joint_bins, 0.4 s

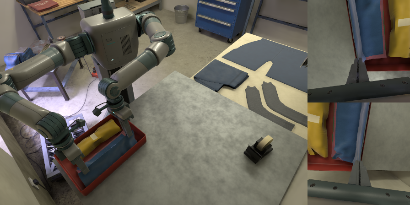R joints 109 61 -109 90 -85 77 -74, 667 -466 130, 21 4 -98, 96 20 21, 2. L joints 102 -17 -98 63 -86 85 1, 617 -233 129, 21 5 -98, -96 -20 -21, 3. Torso joints 658. Base. Camera 1130 -391 887, -58 35 -73, 56 83 -5

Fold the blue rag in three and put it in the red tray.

125 143 129 147 115 111 136 6 131 126 120 145 116 123 148 7 128 128 128 128
